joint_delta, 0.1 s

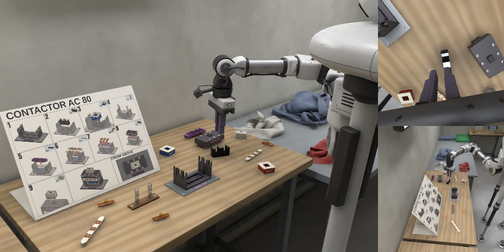R joints 43 105 -84 111 -73 90 -15, 680 113 972, 0 1 -100, 99 -11 0, 14. Torso joints 604. Base. Camera -334 789 1465, 82 -44 -37, -47 -88 2

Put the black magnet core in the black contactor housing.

R508475461499465478497524 B500500500
